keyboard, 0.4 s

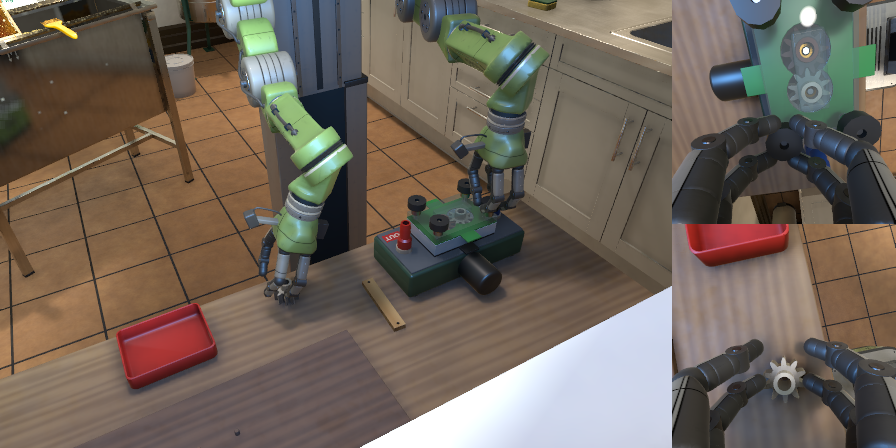R -126 642 666, -36 93 -11, -29 0 96, 35, tips 18 -25 147, 18 26 146, -18 25 146, -18 -25 147. L 260 555 765, 0 100 -1, -27 0 96, 6, tips 19 12 146, 18 -11 145, -18 -13 146, -18 11 145. Base. Camera 1548, -2 61 79, 100 3 0

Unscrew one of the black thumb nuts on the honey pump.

R> x1 L> r1 q47 x6
